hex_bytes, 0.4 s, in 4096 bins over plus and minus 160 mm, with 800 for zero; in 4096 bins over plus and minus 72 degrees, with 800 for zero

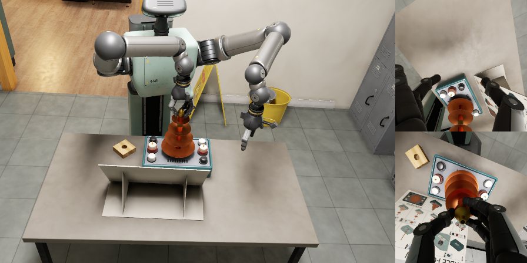R 15 937 1218, 0 100 1, 90 0 44, 23, tips 0 -18 144, 23 12 144, 0 22 147, -23 11 145. L 303 963 1096, 0 100 0, -46 0 -89, 80, tips 0 50 145, 23 -103 129, 0 -48 146, -23 -103 129. Base. Camera 1245, 6 65 76, 100 -9 0

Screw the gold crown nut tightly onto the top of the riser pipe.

8108027F77FD800CC0EFF8008008008008008008008008008008008008008008008008008005E7800800800800800800800800800800800800800800800
